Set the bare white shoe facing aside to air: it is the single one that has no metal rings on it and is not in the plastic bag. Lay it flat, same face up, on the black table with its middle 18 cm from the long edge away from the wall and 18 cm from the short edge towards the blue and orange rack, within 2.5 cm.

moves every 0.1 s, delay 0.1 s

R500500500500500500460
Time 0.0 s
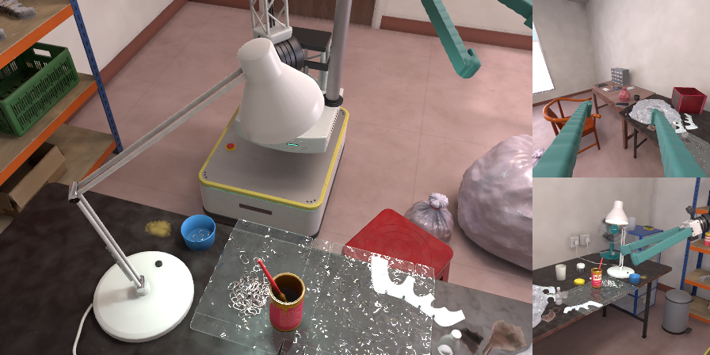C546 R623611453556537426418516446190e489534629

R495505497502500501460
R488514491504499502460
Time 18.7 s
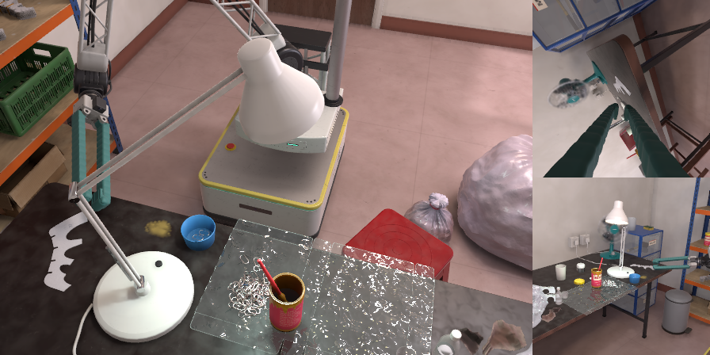C546 R395696430523518404561574529018e421561558

R507456515500499500540
R504457515500499500540
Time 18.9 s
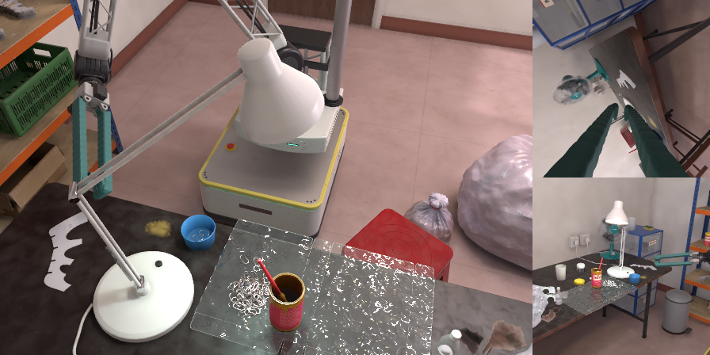C546 R397687433523519404561574529026e429555564

R502463513500500500540
R502474509500500500540
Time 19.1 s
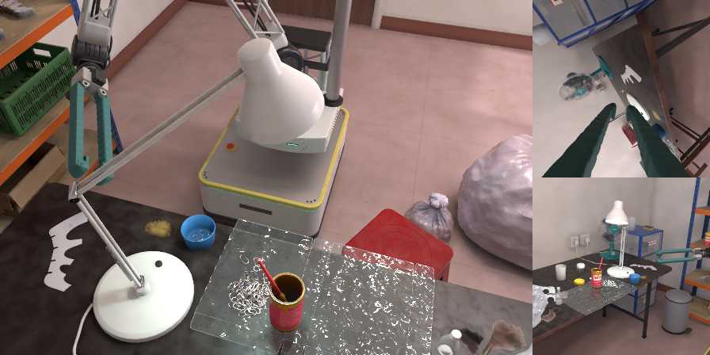C546 R397679436523519405561574529043e436551569

R501485505499499500537
R500494502
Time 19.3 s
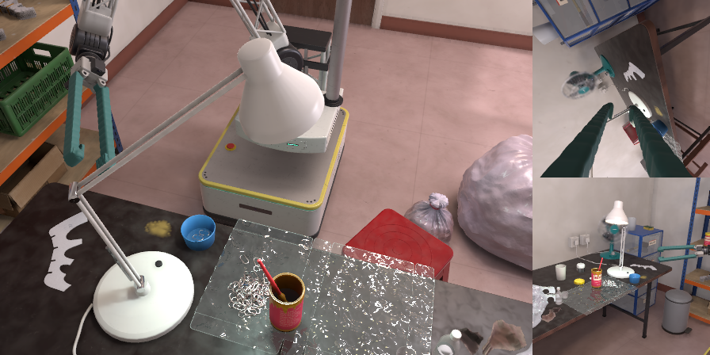C546 R398675437523519405561574530061e439549571

hold
hold
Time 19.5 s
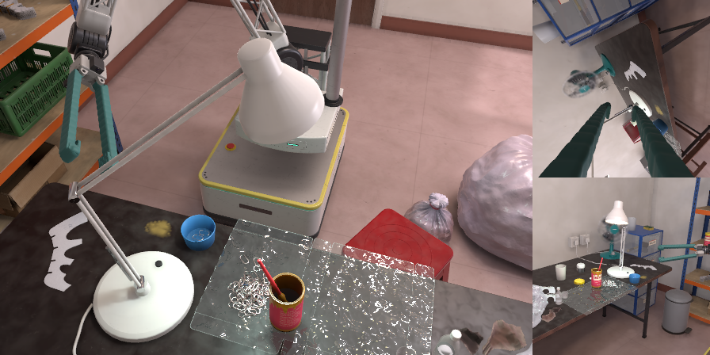C546 R398675437523519405561574530079e438549571

hold
hold
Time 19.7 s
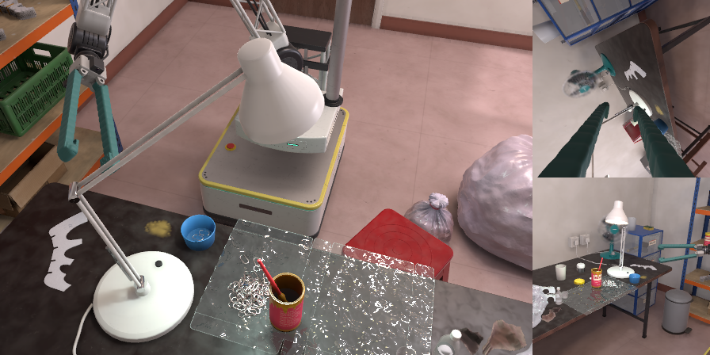C546 R398675437524519405561574529080e438549571

hold
hold
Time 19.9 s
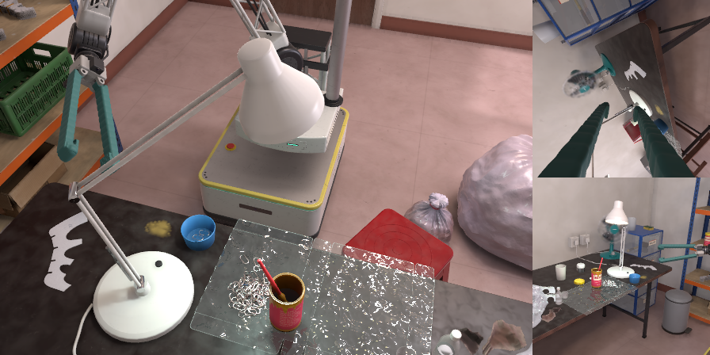C546 R398675437524519405561574529080e438549571

hold
hold
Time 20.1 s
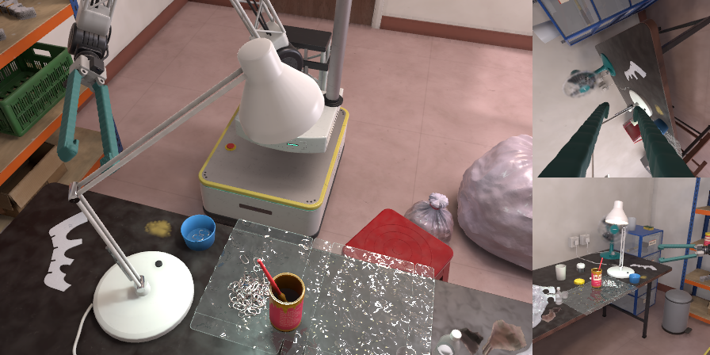C546 R398675437524519405561574529080e438549571

hold
hold
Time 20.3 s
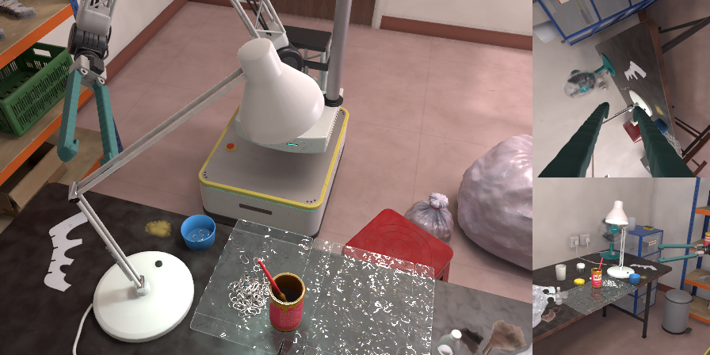C546 R398675437524519405561574529080e438549571

hold
hold
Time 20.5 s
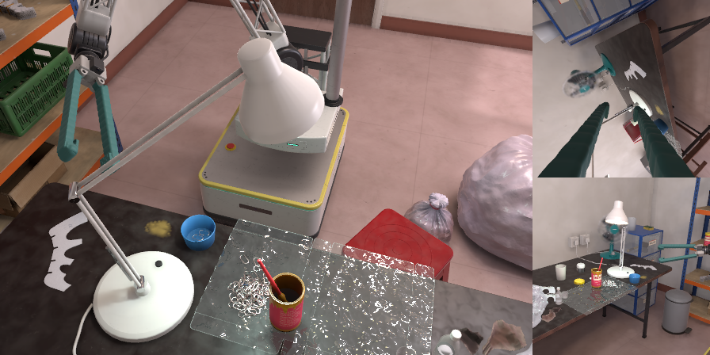C546 R398675437524519405561574529080e438549571

done
